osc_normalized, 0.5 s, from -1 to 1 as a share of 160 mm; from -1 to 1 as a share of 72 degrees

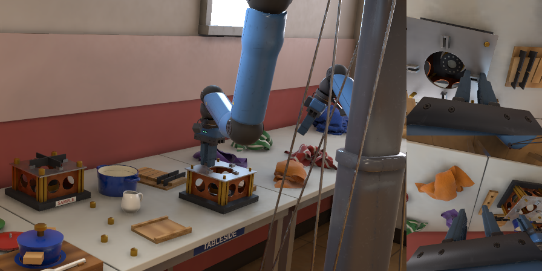R 417 -211 229, 32 28 -91, -67 74 0, 34. L 470 133 118, 0 0 -100, 93 37 0, 19. Base. Camera -1046 978 613, 86 -46 -23, -46 -89 7

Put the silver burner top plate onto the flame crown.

[0.000, 0.000, 0.000, 0.000, 0.000, 0.000, 0.28, 0.001, -0.001, 0.073, 0.001, -0.001, 0.008, 0.32, 0.000, 0.000, 0.000]
